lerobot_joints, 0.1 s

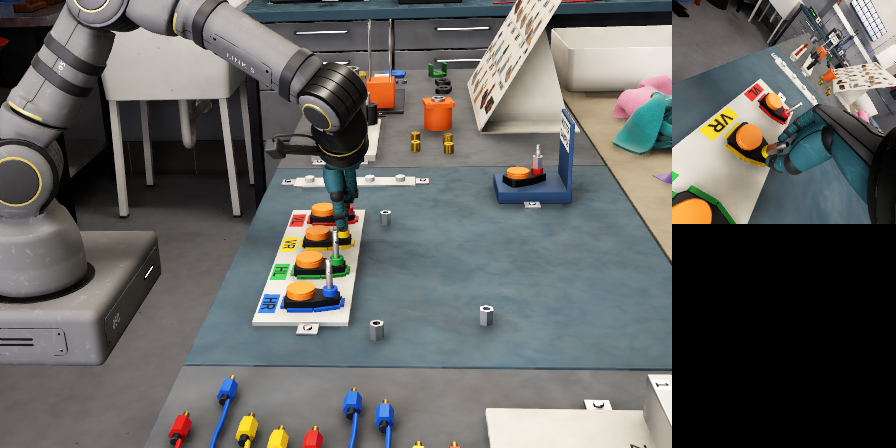R joints -17 27 -31 95 52 76 -119, 478 45 47, 1 0 -100, 7 100 0, 14, tips 12 21 105, 13 58 105, 6 37 63. Torso joints 470. Base. Camera 574 -1055 469, -9 93 -37, 100 8 -4
{"j1.pos": -16.9, "j2.pos": 27.2, "j3.pos": -31.4, "j4.pos": 95.0, "j5.pos": 52.5, "j6.pos": 75.9, "j7.pos": -118.8, "grip.pos": 17, "thumb_x.pos": 12.5, "thumb_y.pos": 21.0, "thumb_z.pos": 104.8, "index_x.pos": 12.7, "index_y.pos": 57.7, "index_z.pos": 105.2, "middle_x.pos": 5.7, "middle_y.pos": 36.7, "middle_z.pos": 62.5, "t1.pos": 470.3, "forward.pos": 0.0, "left.pos": 0.0, "turn_left.pos": 0.0}

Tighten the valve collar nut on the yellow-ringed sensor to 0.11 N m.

{"j1.pos": -12.4, "j2.pos": 37.9, "j3.pos": -25.6, "j4.pos": 77.5, "j5.pos": 42.9, "j6.pos": 94.4, "j7.pos": -136.8, "grip.pos": 17, "thumb_x.pos": 12.4, "thumb_y.pos": 21.1, "thumb_z.pos": 104.8, "index_x.pos": 12.9, "index_y.pos": 58.2, "index_z.pos": 105.0, "middle_x.pos": 5.6, "middle_y.pos": 36.9, "middle_z.pos": 62.0, "t1.pos": 470.3, "forward.pos": -0.2, "left.pos": -0.2, "turn_left.pos": 0.0}
